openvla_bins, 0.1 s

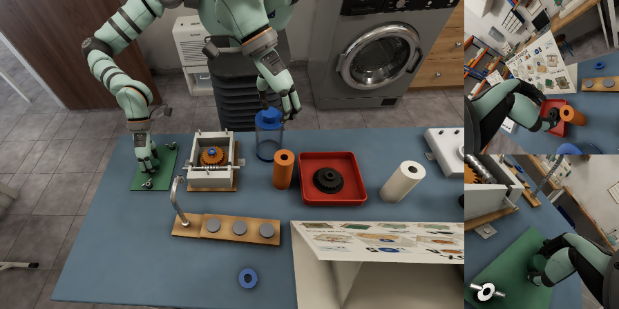R -235 30 738, 10 59 80, -5 80 -59, 29, tips 12 16 104, 18 58 105, 3 57 105. L 86 -87 490, 10 59 80, -67 -56 50, 37, tips 12 -15 105, 18 -64 105, 3 -64 105. Base. Camera 601, -10 -59 -80

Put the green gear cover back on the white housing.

128 128 128 128 128 128 38 128 128 128 128 127 129 128 128 128 128 128 128 128 128 128 117 128 128 128 128 128 128 128 128 128 128 128 128
